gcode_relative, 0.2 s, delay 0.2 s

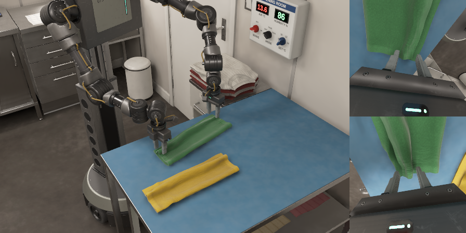R 552 -160 860, 0 0 -100, 100 -7 0, 44. L 566 214 860, 1 0 -100, -100 6 -1, 44. Base. Camera 1515 -1043 1959, -57 58 -58, 74 68 -4

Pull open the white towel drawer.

T1 G91 G1 X-0.4 Y-0.1 Z10.3 A0.0 B0.0 C0.0 S40.8
T2 G91 G1 X0.2 Y-0.1 Z9.3 A0.1 B0.4 C0.0 S41.1
